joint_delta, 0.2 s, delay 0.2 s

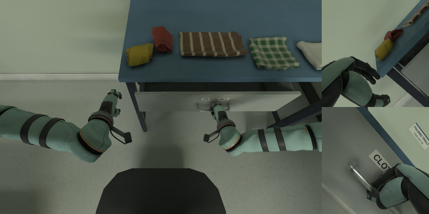R joints 51 60 -98 112 -10 -86 149, 457 -236 682, 50 0 -87, 87 0 50, 0, tips 13 36 102, 18 43 104, 2 40 103. L joints 60 59 -89 144 26 -120 144, 412 152 829, 44 0 -90, -90 0 -44, 34, tips 13 -16 104, 18 -63 106, 3 -62 106. Torso joints 194. Base. Head 0 52. Camera 164 0 1292, 45 0 -89, 0 -100 0

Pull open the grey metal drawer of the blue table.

R461513493552489446508500t504532480i498475485m502492494 L499500499499498501500499t500501500i500499500m500500500
